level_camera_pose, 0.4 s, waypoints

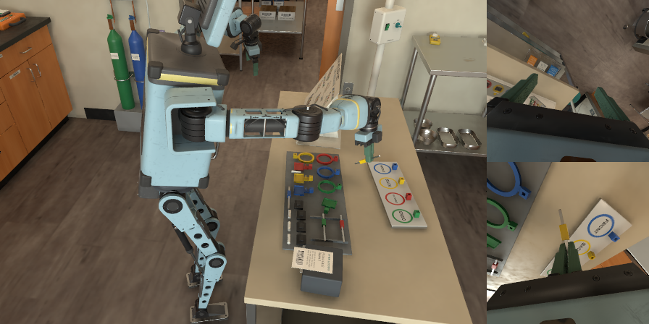R 467 893 1194, 16 97 -19, 72 2 69, 4. L 32 747 1724, 3 97 23, -25 -22 94, 110. Base. Camera 992, -1 60 80, 100 1 0
R617723549516597481572502569004 L508687681503597523475478594110 B500500500

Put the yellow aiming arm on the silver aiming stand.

R634719540564574478532501595000
